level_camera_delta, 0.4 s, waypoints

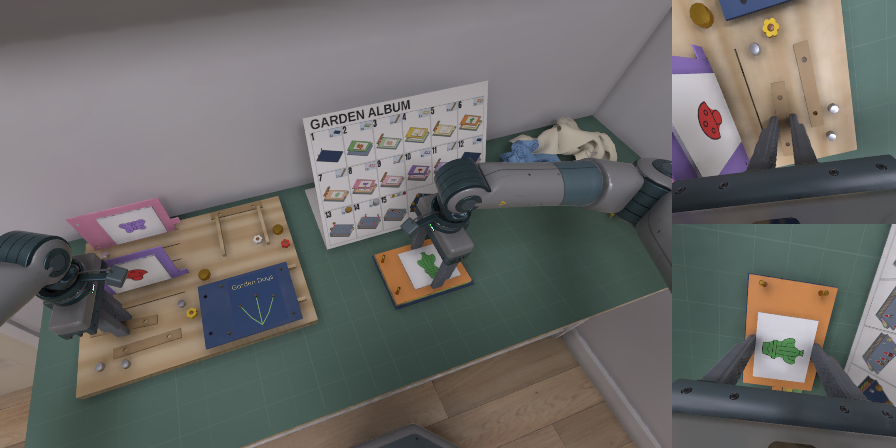R 208 692 380, 1 100 0, -32 0 95, 89. L -411 692 241, 0 100 0, 22 0 -98, 19. Base. Camera 1522, 1 82 57, 100 -1 0

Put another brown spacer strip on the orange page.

R500500500500500501515 L500500500500500500481 B501501500
